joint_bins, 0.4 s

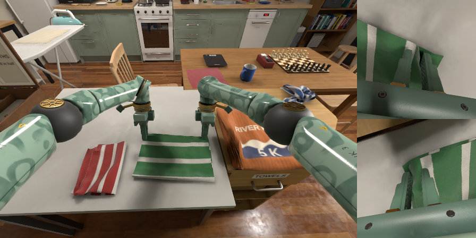R joints 87 5 -96 36 136 -112 -22, 572 -113 788, -35 1 -94, -94 0 35, 15. L joints 89 9 -101 39 -114 112 83, 571 148 790, -36 1 -93, 93 0 -36, 16. Torso joints 259. Base. Head 0 46. Camera 181 0 1295, 70 0 -72, 0 -100 0

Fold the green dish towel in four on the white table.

128 130 128 133 125 132 128 36 128 132 130 135 127 124 134 37 128 128 128 128 128 128
